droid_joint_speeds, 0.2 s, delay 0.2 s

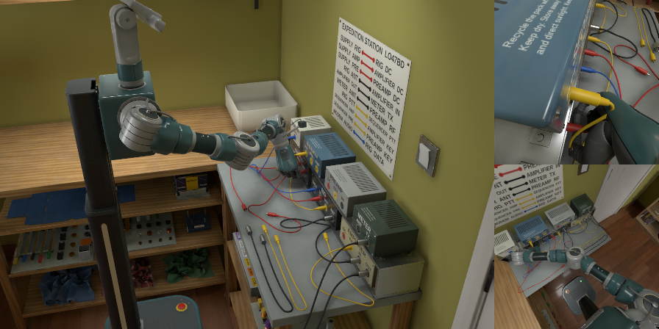R joints 62 -10 -80 48 34 -92 169, 629 116 32, 45 25 -86, -14 -93 -34, 1, tips 15 35 106, 24 58 109, 6 44 67, -10 42 59, -22 41 53. Torso joints 733. Base. Camera 72 -1411 1031, 19 84 -51, 97 -23 -1

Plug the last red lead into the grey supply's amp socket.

[-0.02, 0.07, 0.00, 0.19, -0.01, -0.10, 0.07, 0.86, 0.002, -0.007, 0.000, -0.001, -0.005, 0.000, 0.000, -0.002, 0.008, -0.001, 0.000, 0.009, -0.001, -0.005, 0.011, 0.000, 0.000, 0.000, 0.00]
